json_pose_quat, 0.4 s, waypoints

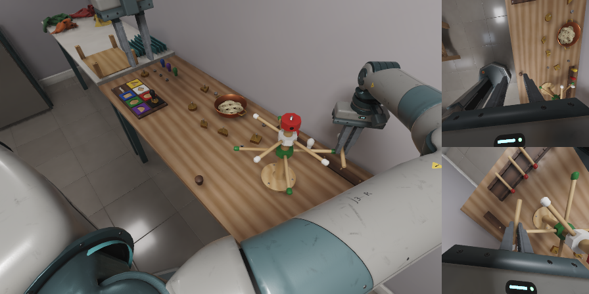R 729 -370 226, -2 0 -100, -31 95 1, 11. L 521 210 498, 0 0 -100, 95 -31 0, 44. Base. Camera 113 -325 803, 56 39 -74, 52 -85 -5
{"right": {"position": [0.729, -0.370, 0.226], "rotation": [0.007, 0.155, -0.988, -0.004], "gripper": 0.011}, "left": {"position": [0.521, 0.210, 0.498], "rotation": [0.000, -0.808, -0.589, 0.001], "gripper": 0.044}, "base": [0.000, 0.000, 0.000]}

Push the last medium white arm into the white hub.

{"right": {"position": [0.812, -0.270, 0.247], "rotation": [0.003, -0.098, -0.995, -0.001], "gripper": 0.000}, "left": {"rotation": [-0.001, -0.808, -0.589, 0.002]}}
